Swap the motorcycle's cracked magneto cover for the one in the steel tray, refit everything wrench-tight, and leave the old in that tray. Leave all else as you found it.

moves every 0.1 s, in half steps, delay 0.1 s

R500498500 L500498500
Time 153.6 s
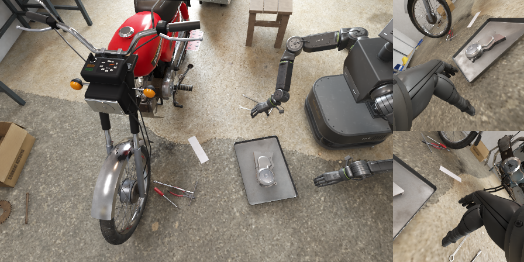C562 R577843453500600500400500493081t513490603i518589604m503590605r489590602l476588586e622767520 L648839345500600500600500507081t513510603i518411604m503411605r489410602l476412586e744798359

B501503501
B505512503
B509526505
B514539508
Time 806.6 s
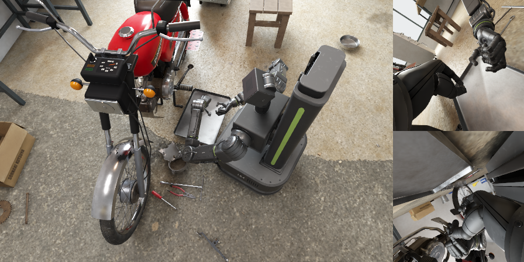C562 R507856479402481511483533407014t514521590i514558592m506537562r491534555l482533550e608807517 L493846479490597521447512416000t513470605i514454605m505463555r492465549l482466545e471824381

hold
R500496503 L500496500
R494484519497500500500 L498486509501498508500
R486466541493502502500 L495472517501494517500
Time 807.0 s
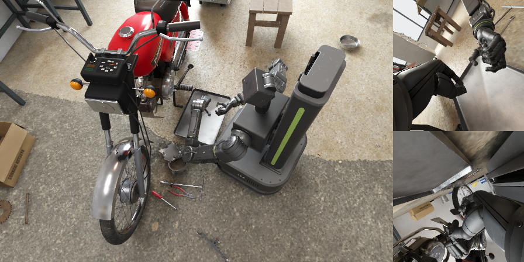C562 R507855479402481511483533407014t514521590i514558592m506537562r491534555l482533550e607807517 L492846479490597521447512416000t513470605i514454605m505463555r492465549l482466545e471824381

R479446567489504504500 L495458530502490528500
R473432585485504505500 L492448536502488534500
R469424596483504507500 L493440542503488540500e484452561
R468422600482504505500 L492436543503486540500e473430564
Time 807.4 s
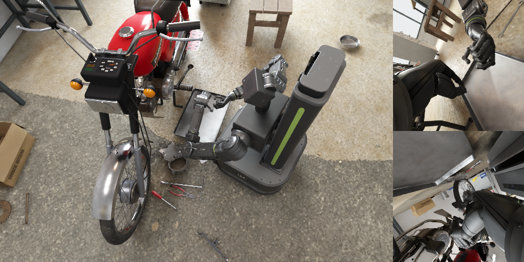C562 R504848488403481514481528406014t514521590i514558592m506537562r491534555l482533550e607802520 L491841483476595521449506414000t513470605i514454605m505463555r492465549l482466545e471821387

R467420599483506507500 L492436543503486542500e466412566
R468420600482506505500 L490438545504486541500t500493498e470404567
R468420600483506507500 L489440543503488542500e478398568
R468420600483506507500 L487440545503488542500e487398566
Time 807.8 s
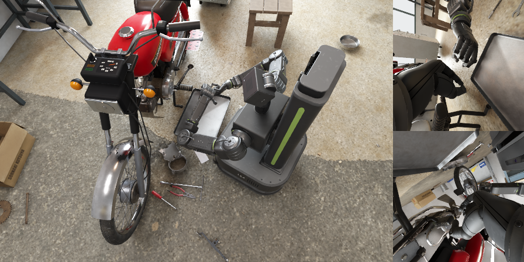C562 R497834507404479519478516404014t514521590i514558592m506537562r491534555l482533550e606795523 L488829492450585519457495410000t513470605i514454605m505463555r492465549l482466545e466808398

R468420600483506507500 L483442546503486542500e501410565
R468420600482506505500 L478446547504486541500
R467420599482504505500 L469454547504486541500t501492497r500500499l500500499
R465422594483504504500 L459464549504486541500t502490497i501508497m500500499
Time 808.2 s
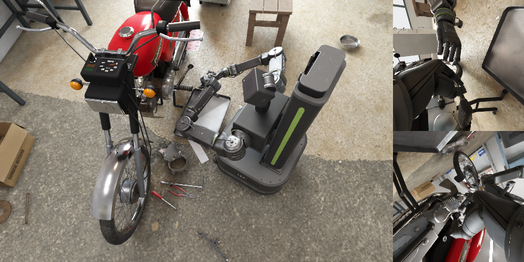C562 R492820525405478524475505403014t514521590i514558592m506537562r491534555l482533550e604791525 L484819500430570515467487407000t512470605i514454605m505463555r492465549l482466545e465793409

R456424587485504505500 L445476550501486541500t502489496i501509496r500499498
R444430576488506505500 L431488554503488540500t502488496i501511496l500499499
R432438560490504505500 L419502554501488538500t502487495i501513495m500500499
R422446543493504502500e427494511 L411514550502490534500t502486494i502514494
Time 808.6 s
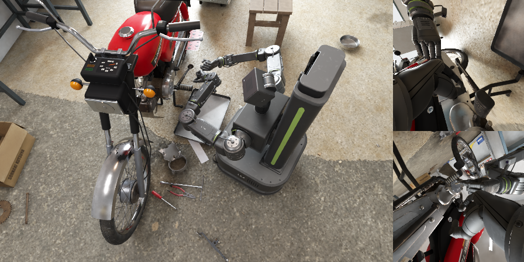C562 R484808539406478527473496404014t514521590i514558592m506537562r491534555l482533550e598789527 L474815508414551509478481404000t513469604i514453605m505463554r492464547l481465544e470787417

R414454528e417484510 L412518543503492527500t502486495
R410460517e414476507 L417518531503496518500
R409466510e407474503 L429516520501498511500i502513495
R411468507e408472499 L438516513
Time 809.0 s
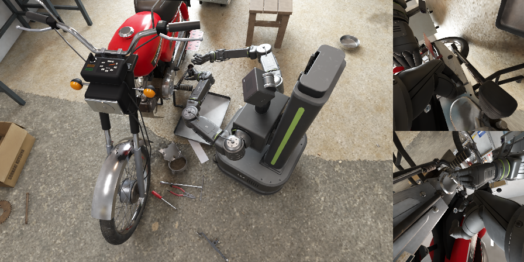C562 R472801545407478529472493404014t514521590i514558592m506537562r491534555l482533550e585787529 L461816515408538505486479403000t513469604i514454605m505462553r492464547l481465543e473787421

R422472504e416478496 L452512509
R441478501 L463508505t502488496i502512495
R466486499 Lt501493498i501508497
R484494500 Lt501495499i501506498
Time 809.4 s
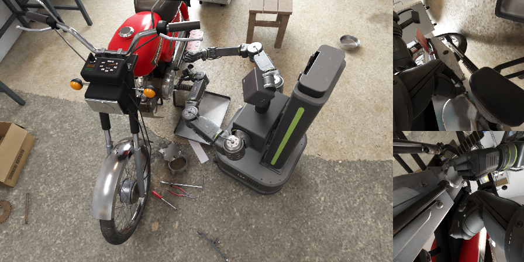C562 R457796546407478529472493404014t514521590i514558592m506537562r491534555l482533550e571783528 L451819517407536505487479403000t513469604i513453605m505462553r492464547l481465543e473787421

R496498499 Lt501494498m500500501r500500501
Ll501501501
hold
hold
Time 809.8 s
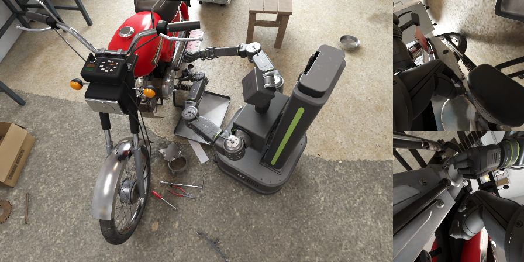C562 R456796546407478529472493404014t514521590i514558592m506537562r491534555l482533550e569782528 L451819517407536505487479403000t513470604i513453605m505463554r492464548l482465544e473787420

L496500502
L495502503
L492502503
hold
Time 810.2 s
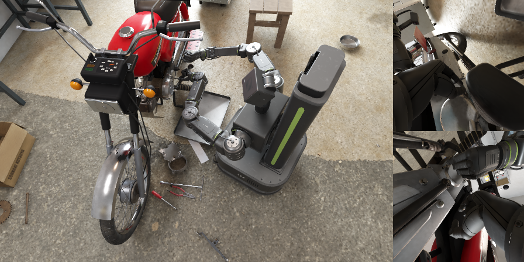C562 R456796546407478529472493404014t514521590i514558592m506537562r491534555l482533550e569782528 L450819517407536505487479403000t513470604i513453605m505462554r492464548l482466544e474787421

L494498500
hold
L498498499
hold
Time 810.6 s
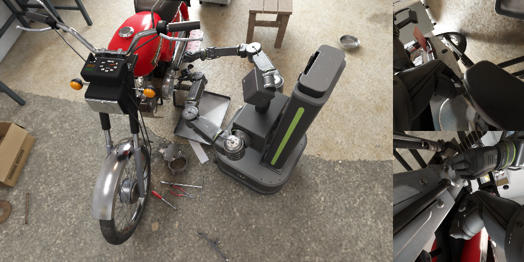C562 R456796546407478529472493404014t514521590i514558592m506537562r491534555l482533550e569782528 L449820517407536505487479403000t513470604i513453605m505462554r492464548l482466544e474787421

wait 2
L497498500
L493498502
L490498502
L487498502
L501498498t500493498i502509497
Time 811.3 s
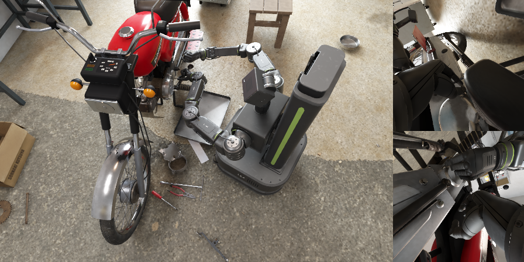C562 R456796546407478529472493404014t514521590i514558592m506537562r491534555l482533550e569782528 L449820518407536505487479403000t513469604i513453606m505462554r492464548l482466544e474787421

Lt499493498l500500499
Lm500500499r500500499l500499499
Lt499492497
Lt500492497
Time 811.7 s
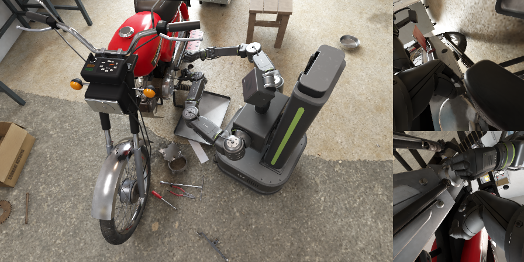C562 R456796546407478529472493404014t514521590i514558592m506537562r491534555l482533550e569782528 L449820518407536505487479403000t513469604i514453606m505462554r492464548l482465544e474787421

hold
Lt501494499i500507498
hold
Lm500500501r500500501l500501501
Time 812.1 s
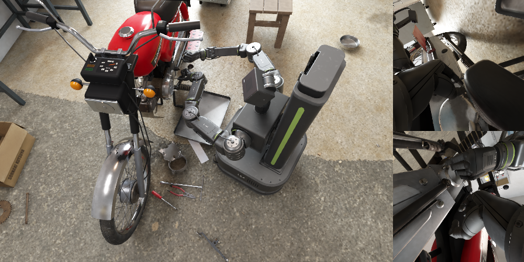C562 R456796546407478529472493404014t514521590i514558592m506537562r491534555l482533550e569782528 L449820518407536505487479403000t512469604i514453606m505462553r492464547l482465543e474787421

L497498500t501492498i501508497
Lt501491497i502510496r499500500
L494498500t501489496i502511495m500500499l500499499
L492498501t501488495i502513495r500500499
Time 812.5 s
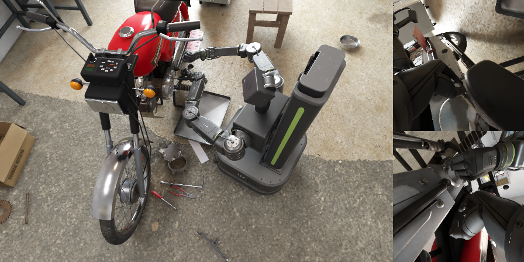C562 R456796546407478529472493404014t514521590i514558592m506537562r491534555l482533550e569782528 L449820518407536505487479403000t513469604i514453606m505462554r491464548l482466544e474787421

Lt501487495i502514494
L501498498t501486495i503515494
Lt501487495i503514494
hold
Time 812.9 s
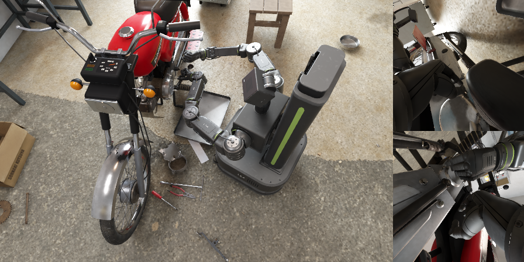C562 R456796546407478529472493404014t514521590i514558592m506537562r491534555l482533550e569782528 L449819518407536505487479403000t513468604i514453606m505462553r492464547l481465543e474787421

Li501515493
hold
hold
Lt505491497i499509496r500499499
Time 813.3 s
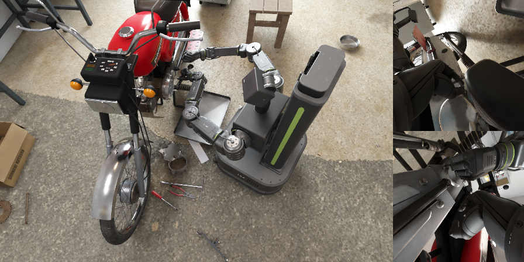C562 R456796546407478529472493404014t514521590i514558592m506537562r491534555l482533550e569782528 L449819518407536505487479403000t510468604i516454605m505463553r492464547l481465543e474787421

Lt505495499i498505498
L501496498m500500501r500500501
Ll501501501
Lt501494498
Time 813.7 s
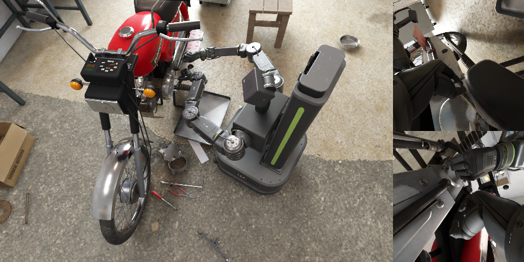C562 R456796546407478529472493404014t514521590i514558592m506537562r491534555l482533550e569782528 L449819518407536505487479403000t514470604i514453605m505463553r492464547l481465543e474787421

hold
hold
hold
hold
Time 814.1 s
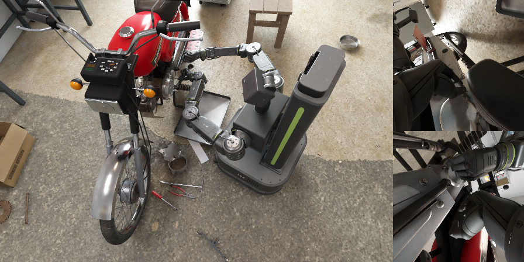C562 R456796546407478529472493404014t514521590i514558592m506537562r491534555l482533550e569782528 L449819518407536505487479403000t514470604i514453605m505463554r492464548l482466544e474787421

L501498498
hold
hold
L500498497
hold
hold
Lt499494498m500500501
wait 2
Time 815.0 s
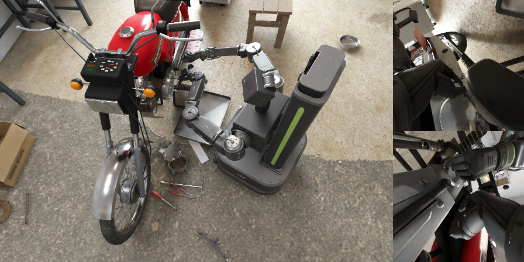C562 R456796546407478529472493404014t514521590i514558592m506537562r491534555l482533550e569782528 L449819518407536505487479403000t514470604i514453605m505463554r492464548l482466544e474787421

L500496500
hold
hold
hold
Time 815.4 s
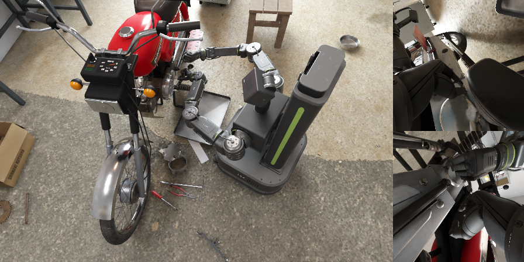C562 R456796546407478529472493404014t514521590i514558592m506537562r491534555l482533550e569782528 L449819518407536505487479403000t512470604i514453605m505463555r492464548l482466544e474787421

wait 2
L497498500
hold
L494498500
L494498500
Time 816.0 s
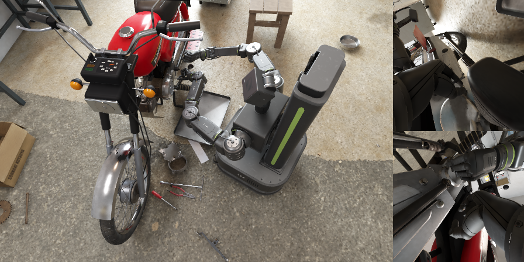C562 R456796546407478529472493404014t514521590i514558592m506537562r491534555l482533550e569782528 L449819518407536505487479403000t512470604i514453605m505463555r492464548l482466544e474787421

L494500500
L496502499
L494502498
L494502498
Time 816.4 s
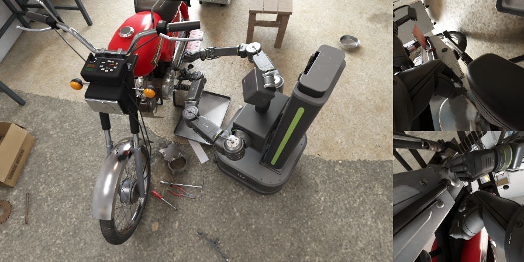C562 R456796546407478529472493404014t514521590i514558592m506537562r491534555l482533550e569782528 L448819518407536505487479403000t512470604i514453605m505463555r492464548l482466544e474787421

L493502499
hold
hold
hold
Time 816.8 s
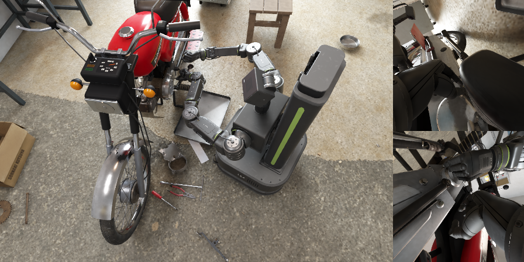C562 R456796546407478529472493404014t514521590i514558592m506537562r491534555l482533550e569782528 L447820518407536505487479403000t512470604i514453605m505463555r492464548l482466544e474788421

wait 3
L498498499
L493498499
L490498499
L489498501
L489498501
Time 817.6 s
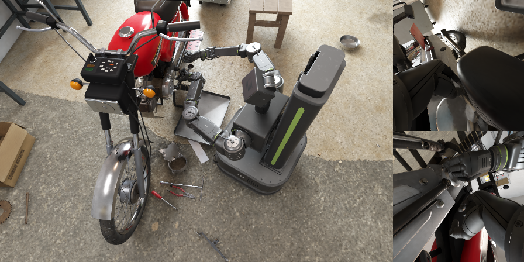C562 R456796546407478529472493404014t514521590i514558592m506537562r491534555l482533550e569782528 L446820518407536505487479403000t512470604i514453605m505463555r492464548l482466544e474788421

L490498499
L492498501
L493498499
L494498500
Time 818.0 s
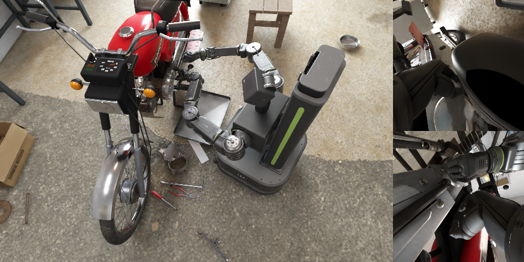C562 R456796546407478529472493404014t514521590i514558592m506537562r491534555l482533550e569782528 L444820518407536505487479403000t512470604i514453605m505463555r492464548l482466544e474787421

L494498500
Lt501492498i501508498
Lt501493498i501506498
L500498500t501491497i501507498
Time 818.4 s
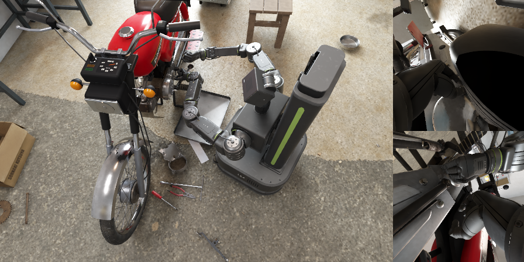C562 R456796546407478529472493404014t514521590i514558592m506537562r491534555l482533550e569782528 L443820518407536505487479403000t512470604i514454605m505463555r492464548l482466544e474787421

Lt502489496i502508497m500500499r500500499
Ll500499499
Li501507497m500500498
Lt501489497
hold
Lt501490497
Lt501495498i501503499
L501498498t500500499i501500500
Lt500501500i500499500
Lt500502500i499498500
Lt500502500i499498500
Lt500503500i499497500
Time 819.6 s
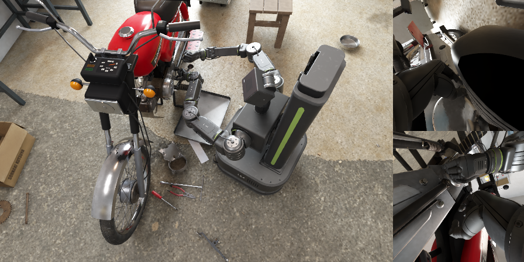C562 R456796546407478529472493404014t514521590i514558592m506537562r491534555l482533550e569782528 L443820519407536505487479403002t513472604i514453605m505463553r492464547l482465543e474787421

Lt501502500i500496500m500500502r500501501l500501501
Lt500501500m500500503r500501504l500500502
Li500497500r500501503l500501503
Lm500501506r500502503l501502503
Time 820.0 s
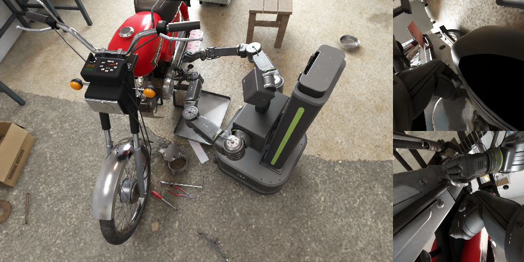C562 R456796546407478529472493404014t514521590i514558592m506537562r491534555l482533550e569782528 L443820519407536505487479403006t513475604i514449605m505463555r492465550l482465544e474787421

Li499499500m500500504r500501504l501502504
Lm500499503l500501503
L504498498m500500502l500500503
L508498497i500499500m500501503r500500502
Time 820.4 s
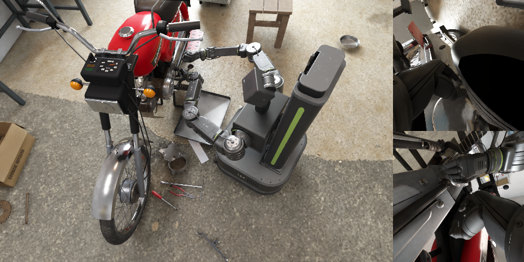C562 R456796546407478529472493404014t514521590i514558592m506537562r491534555l482533550e569782528 L443820519407536505487479403007t513475604i513447605m506463559r492466554l482467548e474787421

L516494490t500496500i500504500
L523486483
L526472470t500496500
L524460454t500496500i501504500
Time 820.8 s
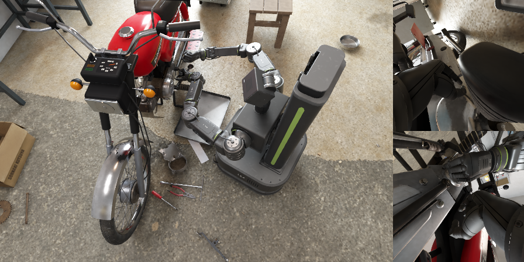C562 R456796546407478529472493404014t514521590i514558592m506537562r491534555l482533550e569782528 L446819517407536505487479403003t513472604i513449605m506464562r492466555l482467550e473787420

L516454442t500496500i501504500
L507456432t500496500i501504500
L498460426t500496500i500504500
L492466424t500496500i500504500
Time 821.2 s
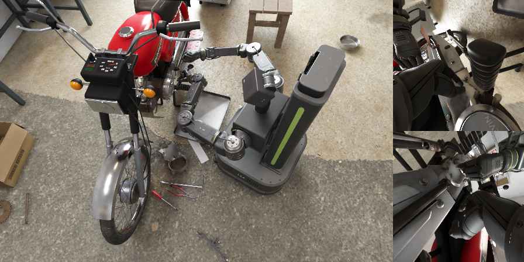C562 R456796546407478529472493404014t514521590i514558592m506537562r491534555l482533550e569782528 L449812507407536505486479403000t513467604i514454605m506464562r492466555l482467550e466786413

L488470429t500499500i500502500e459482443
L485476439t501491497i502510497m500500499r500500499l500500499
L486482456t502480491i504521490m500500498r500500498l500500498
L487490475t502479491m500500497r500500497l501500498
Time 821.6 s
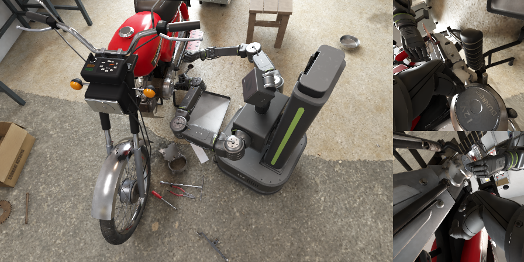C562 R456796546407478529472493404014t514521590i514558592m506537562r491534555l482533550e569783528 L447807496407536505486479403000t513466605i515458605m506464562r492466555l482467549e459783403

L489494491t501489496i501510496m500500497l501499498
Lt502496499i500502499m500500497r500500498l501499498
Li501502499m500500497r500500498l500500498
Lr500500498l500500498
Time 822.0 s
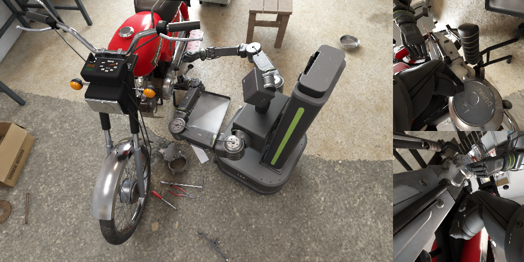C562 R456796546407478529472493404014t514521590i514558592m506537562r491534555l482533550e569783528 L446806494407536505487479403000t511465604i514457605m506464558r492466552l483466547e457782400

Lt501496498m500499499r499499499
hold
Ll500500501
Lt501497499m500500501
hold
L497500500
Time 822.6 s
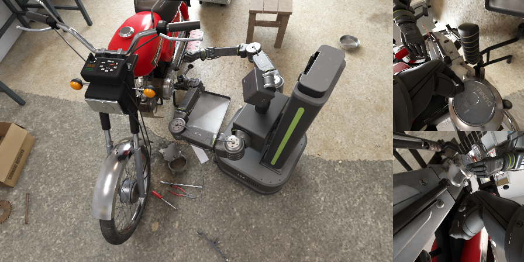C562 R456796546407478529472493404014t514521590i514558592m506537562r491534555l482533550e569783528 L446806494407536505487479403000t512465604i515457605m506463557r491466551l482466546e457782400

L493500499
L490498499i501503499
L487498499
L487498499t502486494i502514494
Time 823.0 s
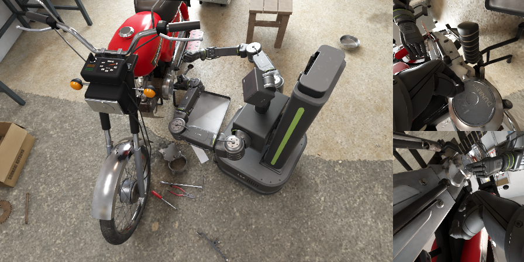C562 R456796546407478529472493404014t514521590i514558592m506537562r491534555l482533550e569782528 L445806494407536505487479403000t512465604i515456605m506463557r491465551l482466546e457782400

L486500498t503477487i504524486m500500499r500500499l500500499
L484500500t504474485i506526484m500500498r500499498l500499498
L484500500
L484500500t504474486m500500498r500499498l500499498
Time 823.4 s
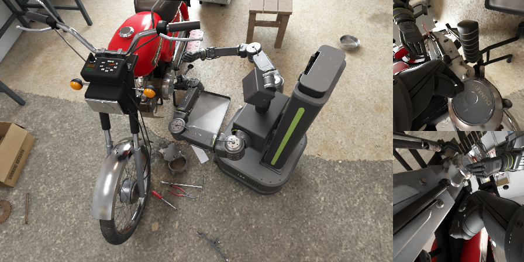C562 R456796546407478529472493404014t514521590i514558592m506537562r491534555l482533550e569783528 L444806494407536505487479403000t511464603i514459604m506463556r491465549l482465545e457782400

Lt505474486i506525484m500500498r500499498
hold
Li506526484m500499498
Lt505473486
hold
Lt505473487
Li506527484
Lt505473486
Lr500500499l500500499
L494500495t505478489i505523487m500500501r500500501l500501500
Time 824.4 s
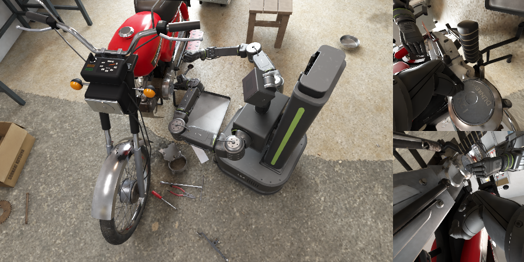C562 R456796546407478529472493404014t514521590i514558592m506537562r491534555l482533550e569783528 L445806494407536505487479403000t511463603i514458605m506462553r491464547l481465543e457782400

L511502488t503494497i501506496m500501504r500501503l500500502
L535506475501498498500t502513501i499488500m500501507r500503505l501502504
L564510460504496495500t503518501i498482500m500500506r500501504l501501504e495482496
L566520443506488490500t502516501m500500503e491426498
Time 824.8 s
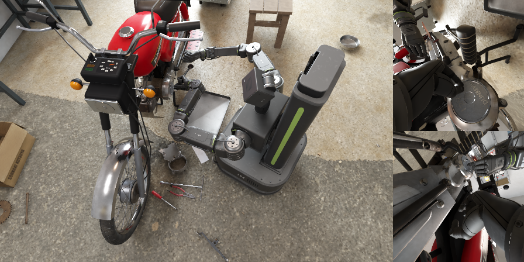C562 R456796546407478529472493404014t514521590i514558592m506537562r491534555l482533550e569783528 L446807492407536505487479403000t511465603i514456605m506463556r491465550l481466545e457783399

Re494498500 L545532428509478481500m500500502r500500502e491376498
L516542418511470475500l500500501e497374495
L494546415512464471500m500500502r500500502l500500501e498402485
L485544417515462471500r500500502l500500501e497436479
